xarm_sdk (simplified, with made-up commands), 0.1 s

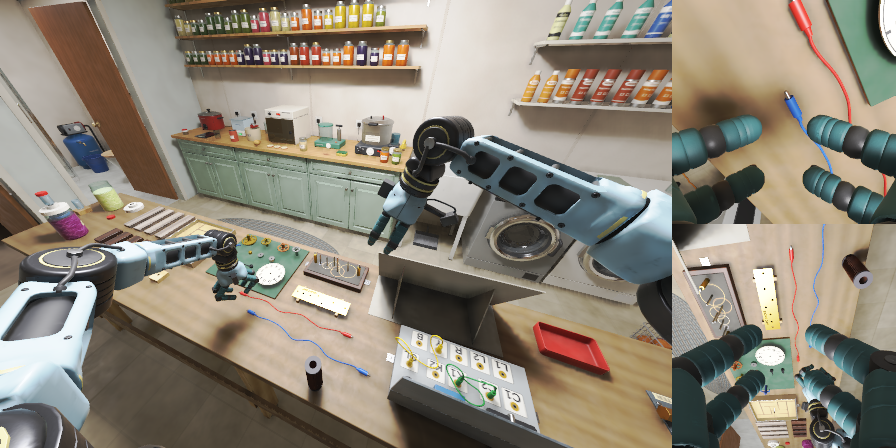R 522 45 423, 5 29 -96, -99 16 0, 27, tips 19 -22 131, 19 22 131, -19 22 131, -19 -22 131. L 489 478 100, -2 -2 -100, 81 -58 0, 24, tips 19 20 109, 19 -20 109, -19 -20 109, -19 20 109. Base. Camera 139 29 729, 77 25 -59, 30 -95 0
right.set_servo_cartesian([522.2, 44.9, 423.4, 179.9, 16.8, -99.4])
right.set_gripper_position(208)
right.move_thumb(18.5, -21.7, 131.2)
right.move_index(18.6, 21.9, 131.3)
right.move_middle(-18.6, 22.4, 131.2)
right.move_ring(-18.6, -22.0, 131.3)
left.set_servo_cartesian([488.6, 478.5, 99.6, -179.8, 1.9, 54.6])
left.set_gripper_position(182)
left.move_thumb(18.6, 20.2, 109.4)
left.move_index(18.6, -20.0, 109.1)
left.move_middle(-18.6, -19.9, 109.0)
left.move_ring(-18.6, 19.8, 109.2)
base.move(0.0, 0.0, 0.0)

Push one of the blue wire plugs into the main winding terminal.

right.set_servo_cartesian([522.1, 44.9, 423.4, 179.9, 16.8, -99.4])
right.move_thumb(18.5, -21.6, 131.3)
right.move_index(18.6, 21.8, 131.3)
right.move_middle(-18.6, 22.3, 131.3)
right.move_ring(-18.6, -21.8, 131.4)
left.set_servo_cartesian([490.7, 479.8, 62.9, -179.9, 0.3, 71.5])
left.set_gripper_position(184)
left.move_thumb(18.6, 20.3, 109.5)
left.move_index(18.6, -20.3, 109.5)
left.move_middle(-18.6, -20.3, 109.5)
left.move_ring(-18.6, 20.3, 109.6)
